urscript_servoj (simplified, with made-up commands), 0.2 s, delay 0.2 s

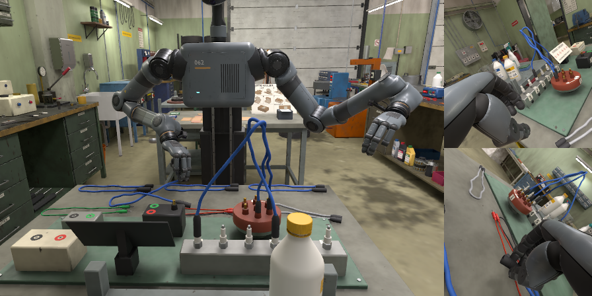R joints -29 55 -44 141 -16 -37 28, 320 -115 84, 26 3 -97, 72 66 21, 5, tips 16 35 123, 25 59 125, 6 55 124, -14 42 57. L joints -9 35 44 108 91 -92 -37, 422 470 221, 17 -39 -90, -82 45 -35, 24, tips 17 -27 124, 25 -67 124, 6 -67 124, -13 -40 67. Torso joints 724. Base. Camera 1281 106 473, -96 -8 -28, -8 100 -1
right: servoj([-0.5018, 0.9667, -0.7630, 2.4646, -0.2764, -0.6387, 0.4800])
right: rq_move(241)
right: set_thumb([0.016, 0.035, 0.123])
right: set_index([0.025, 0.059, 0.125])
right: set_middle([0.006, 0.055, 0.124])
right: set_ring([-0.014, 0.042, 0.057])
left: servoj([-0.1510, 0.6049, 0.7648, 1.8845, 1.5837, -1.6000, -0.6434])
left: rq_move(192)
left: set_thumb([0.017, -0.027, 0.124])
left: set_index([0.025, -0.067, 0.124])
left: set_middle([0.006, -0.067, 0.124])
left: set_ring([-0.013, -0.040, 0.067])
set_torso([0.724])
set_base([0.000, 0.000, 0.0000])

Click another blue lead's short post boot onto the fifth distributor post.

right: servoj([-0.4105, 0.9621, -0.7494, 2.3426, -0.3477, -0.3941, 0.3883])
right: rq_move(255)
right: set_thumb([0.021, 0.066, 0.109])
right: set_index([0.023, 0.040, 0.117])
right: set_middle([0.006, 0.040, 0.116])
right: set_ring([-0.013, 0.042, 0.057])
set_base([0.000, 0.000, 0.0002])
